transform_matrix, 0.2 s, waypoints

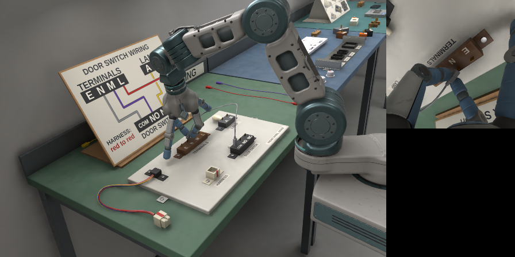R 554 201 60, 4 -23 -97, 99 17 0, 5, tips 0 -11 157, 114 0 147, 0 12 158, -113 0 147. Base. Camera -187 862 601, 65 -60 -47, -70 -71 -8
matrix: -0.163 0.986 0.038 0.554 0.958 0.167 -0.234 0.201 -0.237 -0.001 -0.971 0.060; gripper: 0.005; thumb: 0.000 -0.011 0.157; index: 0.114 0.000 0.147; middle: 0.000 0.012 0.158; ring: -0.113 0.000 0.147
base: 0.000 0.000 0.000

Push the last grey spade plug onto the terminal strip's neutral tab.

matrix: -0.164 0.986 0.029 0.553 0.969 0.167 -0.182 0.205 -0.184 -0.001 -0.983 0.062; gripper: 0.000; thumb: 0.000 -0.008 0.156; index: 0.113 0.000 0.147; middle: 0.000 0.008 0.156
base: 0.000 0.000 -0.001
